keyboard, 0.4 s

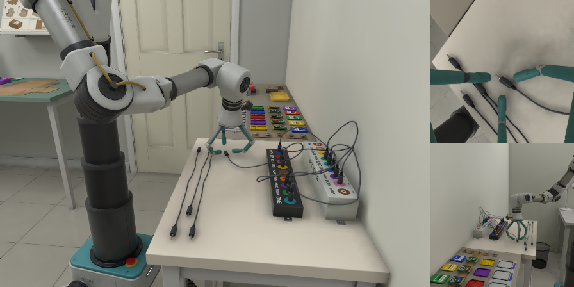R 35 427 957, -7 94 34, 19 35 -92, 42, tips 0 -27 168, 24 13 167, -24 14 167. Base. Camera 426, 0 38 93, 100 0 0

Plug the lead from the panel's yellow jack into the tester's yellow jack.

> f10 s1 x14 thumb 0 6 0 index -4 -2 0 middle 4 -2 0
